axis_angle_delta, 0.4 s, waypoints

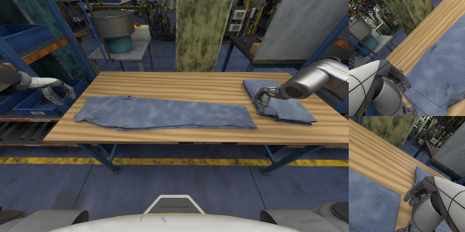R 564 -425 105, 0 1 -100, 96 -27 0, 59, tips 12 13 134, 25 89 136, 6 88 136, -11 89 131. L 586 553 132, 0 0 -100, -94 34 0, 41, tips 14 -22 134, 25 -80 135, 7 -79 136, -11 -80 131. Base. Head 0 49. Camera 132 0 525, 66 0 -75, 0 -100 0

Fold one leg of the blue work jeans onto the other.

right position: 0.9 0.2 -1.3; rotation: 0.02 0.04 -1.00 27.1; gripper: 6.0; thumb: 0.0 0.0 0.0; index: 0.0 0.0 0.0; middle: 0.0 0.0 0.0; ring: 0.0 0.0 0.0
left position: 0.0 0.0 0.0; gripper: 4.1; thumb: 0.0 0.0 0.0; index: 0.0 0.0 0.0; middle: 0.0 0.0 0.0; ring: 0.0 0.0 0.0
base: 0.0 0.0 0.0
head: -0.1 0.0
